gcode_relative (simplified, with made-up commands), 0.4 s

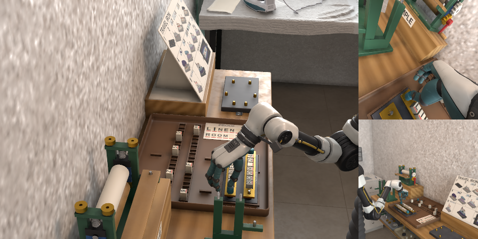R 500 -265 927, 11 0 -99, 99 -2 11, 27, tips 15 27 124, 24 68 126, 6 68 125, -10 40 66, -22 39 59. Base. Camera 1065 734 1874, -33 -77 -54, -92 40 -1

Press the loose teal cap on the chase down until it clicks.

G91 G1 X1.1 Y-0.7 Z17.1 A0.0 B0.0 C0.0 S33.4
